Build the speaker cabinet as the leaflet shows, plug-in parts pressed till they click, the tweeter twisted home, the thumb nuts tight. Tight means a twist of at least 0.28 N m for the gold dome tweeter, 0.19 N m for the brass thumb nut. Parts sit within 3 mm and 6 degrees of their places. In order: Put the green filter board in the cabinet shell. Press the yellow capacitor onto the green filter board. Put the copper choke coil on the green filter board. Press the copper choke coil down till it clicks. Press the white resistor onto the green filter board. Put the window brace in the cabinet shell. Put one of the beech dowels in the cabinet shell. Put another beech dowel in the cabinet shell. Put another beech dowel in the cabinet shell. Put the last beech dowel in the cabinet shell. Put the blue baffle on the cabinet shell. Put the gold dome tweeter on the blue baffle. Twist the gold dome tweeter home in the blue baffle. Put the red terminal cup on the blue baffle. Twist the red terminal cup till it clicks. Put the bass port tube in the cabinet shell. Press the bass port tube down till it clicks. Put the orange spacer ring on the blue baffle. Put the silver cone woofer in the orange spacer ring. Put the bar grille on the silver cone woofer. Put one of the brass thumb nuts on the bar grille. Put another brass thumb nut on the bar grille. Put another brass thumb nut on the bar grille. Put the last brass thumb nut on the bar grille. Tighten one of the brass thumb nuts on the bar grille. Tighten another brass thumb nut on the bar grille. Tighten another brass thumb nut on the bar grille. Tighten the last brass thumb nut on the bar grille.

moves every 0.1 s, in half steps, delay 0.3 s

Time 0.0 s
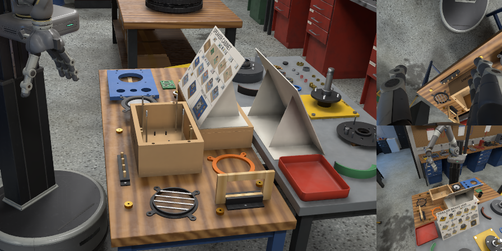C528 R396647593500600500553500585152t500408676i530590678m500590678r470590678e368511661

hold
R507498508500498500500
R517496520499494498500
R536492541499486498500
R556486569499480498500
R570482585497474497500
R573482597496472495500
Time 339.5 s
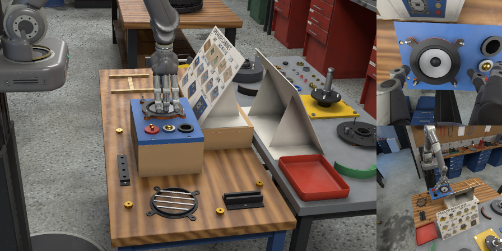C528 R487673627500600500517500401137t500418676i530623659m500579678r470620661e441519605

R520502385498510501500t500506500m500489500e507502439
R520502385498510499500t500507499m500489500e506504438
R519502383498512499500t500508499m500489500e505504442
R517502384500512500500t500508499m500488500e508508445
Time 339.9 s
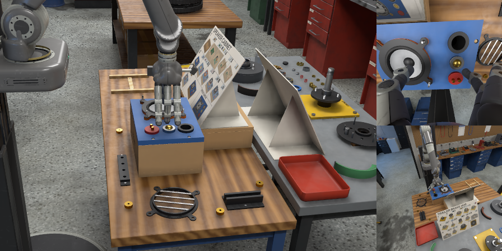C528 R491673604500600500510500400116t500427677i530623659m500566678r470620661e442518593

R517506384500510500500t500509500m500488497e508512445
R518514386498510501500t500509500m500488491e515520445
R517528390498510501500t500510500m500488485e522530443
R516550401498510499500t500510500m500489485
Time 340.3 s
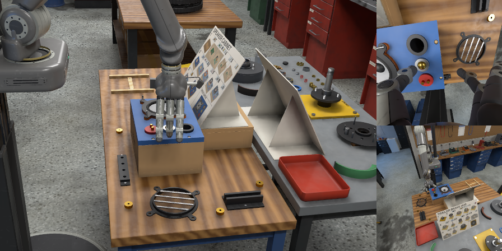C528 R495673578500600500501500400094t500435676i530623659m500553678r470620661e444519579

R513574419498508499500t500509500m500491490
R511592440t500511493m500497496
R508602458499504498500t500512488m500498499
R505598469t500512485
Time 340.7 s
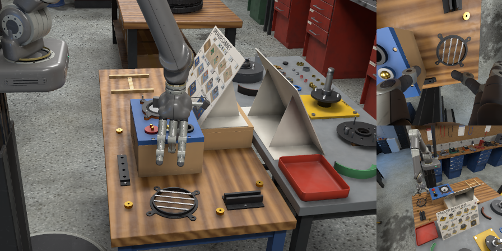C528 R499678556500600499495499400071t500443676i530623659m500538667r470620661e449526566

R504582478498502499500t500511488
R502558487498502499500t500510497i500500499m500489496r500503498
R502534493t500496504i500502498m500499500r500504496
R499516496t500498500r500504496
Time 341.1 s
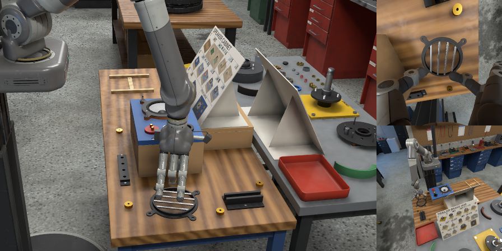C528 R501701543500600499491499400049t500459666i530623659m500532660r470620661e461543557

R499508498t500499496
Rt500503495
R501502502t500504498i500502498m500492497r500499501
Rt500512496i500499501m500479490r500494505
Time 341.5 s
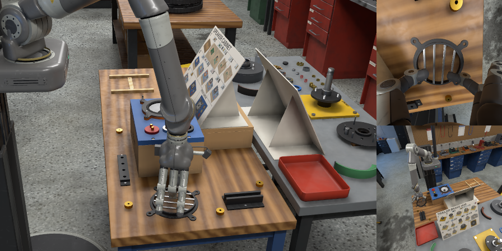C528 R501710540500600498490498401039t500464663i530620661m500527659r470622659e465550555

R500500500t500503499i500503497m500498499r500500501
Rt500499500i500505496m500509503r500502499
hold
hold
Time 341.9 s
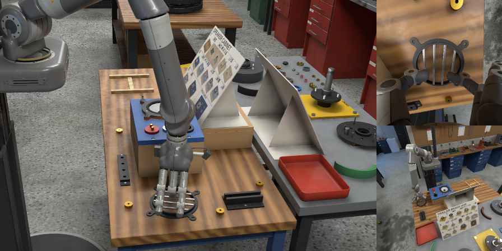C528 R501711540500600498490498401031t500468658i530621661m500522657r470623658e465550555

Ri500501499
Rm500501500
R500506500r500502498
R498516501
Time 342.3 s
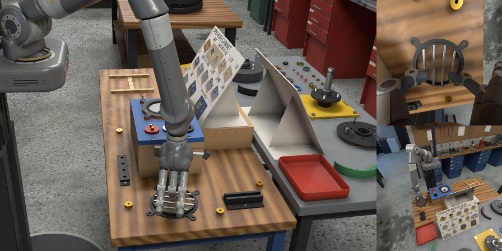C528 R501711540500600498490498401039t500468658i530625657m500530660r470624658e465550555

R498526501
R498534501r500503497
R498532501
R500520500
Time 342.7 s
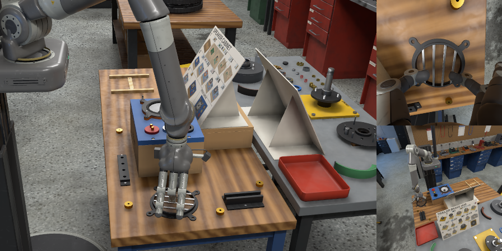C528 R501713540500600498490498401041t500467658i530625657m500531660r470623659e466552555

R502508499
R500504500
hold
hold
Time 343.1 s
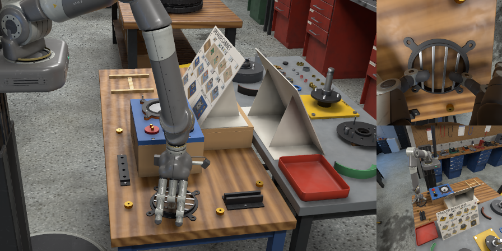C528 R501719540500600498490498401041t500467658i530625657m500531660r470623659e468557554

hold
Rt500499501
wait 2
Rt500505500m500495500r500502498
hold
Rm500495500
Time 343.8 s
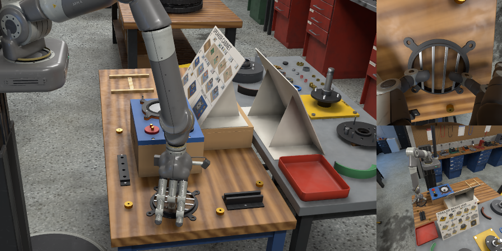C528 R501719540500600499490499401041t500467657i530625657m500531660r470623659e468557554

Rt500503500m500495500
Rm500495500
Rt500498500m500495500
Rm500495500
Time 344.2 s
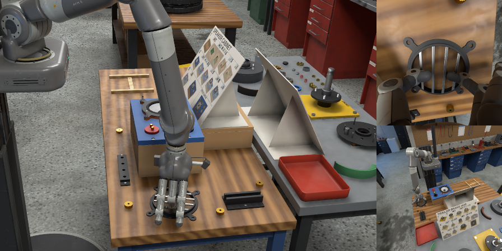C528 R501719540500600498490498401032t500471657i530625657m500526660r470622660e468557554

Rm500495500
Rt500498501m500495500
Rt500503500i500499501m500497499
Rt500509497i500495504m500490495r500499500
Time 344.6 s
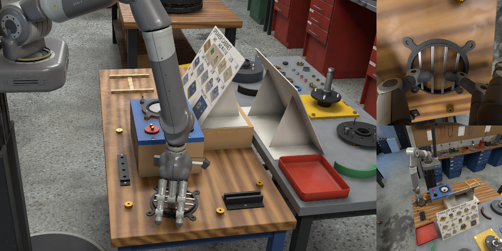C528 R501719540500600498490498401027t500471657i530625657m500521660r470622660e468557554

Rt500514495i500493506m500484491r500496503
R499496498t500514494i500493506m500482489r500493506
R499486498t500515494i500492506m500480489r500494504
R500480500i500492506r500496503
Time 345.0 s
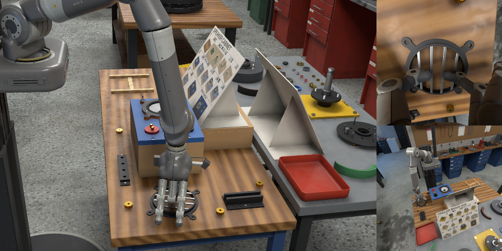C528 R501719540500600498490498401025t500471658i530624658m500519660r470621661e468557554

R500478500i500492506r500496503
R500484500i500492505r500494504
R500490500i500492505r500497502
hold
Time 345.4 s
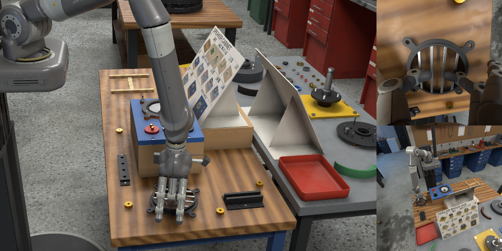C528 R501716540500600498490498401024t500472659i530613666m500519661r470612668e467555554

Ri500493504r500499501
R500498500
hold
Ri500496502r500501499
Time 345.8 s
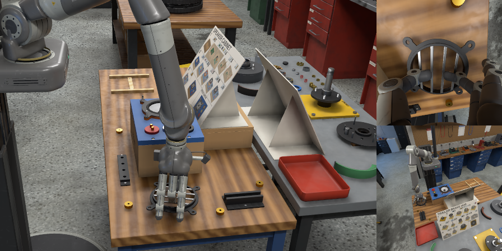C528 R501715540500600498490498401024t500472659i530605672m500519661r470608670e467553555

hold
hold
R500486506500496500500i500498501r500497501
R498468513500492500500
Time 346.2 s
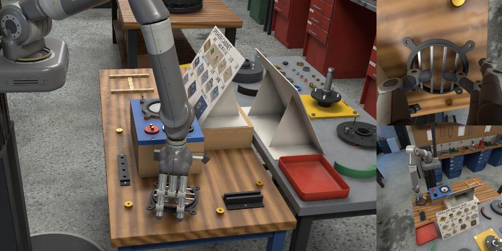C528 R501714540500600498490498401024t500472659i530599675m500519661r470606671e466553555

R495442525500486500500r500495503e474450510
R494420535500480500500t500515492i500499500r500494503
R494402542501476502500
R494396548502472501500
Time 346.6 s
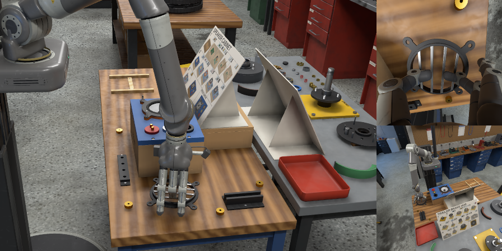C528 R501710542500600498494498400024t500472659i530597676m500519661r470604672e465550556

R493398559502466501500i500498500r500496502
R489408568501460502500
R487428588501450502500
R485448603502442501500
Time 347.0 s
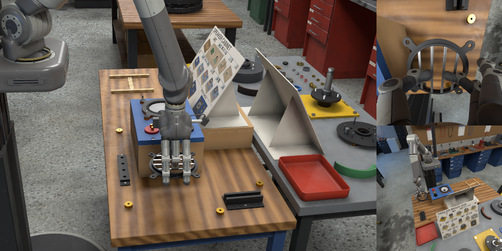C528 R499688552501600499514499401024t500472659i530596676m500519661r470599675e455533561

R485466609503436503500
R484478613501434504500e488484529
R483486616501434502500
R485490615502434501500
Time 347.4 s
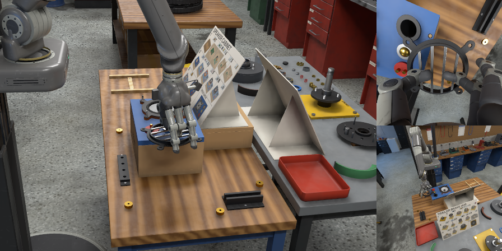C528 R496673572501600500552499415024t500472659i530594676m500519661r470596676e444521570

R483492618502432501500
R483494616501432502500
R484496613501434502500
R485500609501438502500
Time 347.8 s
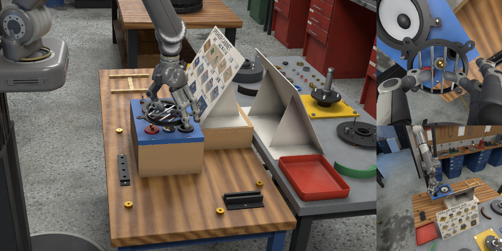C528 R492670598500600500588500452024t500472659i530594676m500519661r470596676e442518578

R486506592501448502500
R490510572501458502500
R493506546502474501500e517514509
R495504525502486501500e511508501
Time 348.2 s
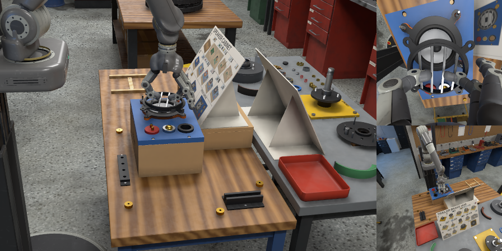C528 R489670623498600499600502500024t500472659i530594676m500519661r470596676e445519587

R498502509502494499500e504504501
R500500506e502502499
R499500504500498500500
R500500500
